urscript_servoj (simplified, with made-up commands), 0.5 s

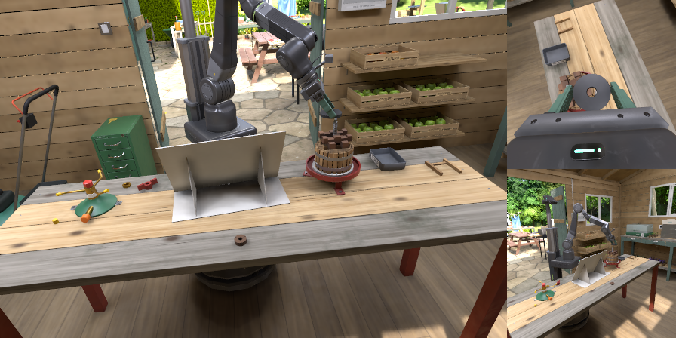R joints -16 27 88 32 38 126, 587 173 307, 38 45 -81, 77 -64 0, 72. Torso joints 511. Base. Camera 1309 -538 663, -76 42 -50, 52 85 -7
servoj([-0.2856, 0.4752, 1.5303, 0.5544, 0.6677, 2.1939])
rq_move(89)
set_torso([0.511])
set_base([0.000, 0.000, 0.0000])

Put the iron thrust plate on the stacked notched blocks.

servoj([-0.4074, 0.4973, 1.5796, 0.5943, 0.5919, 2.1700])
rq_move(112)
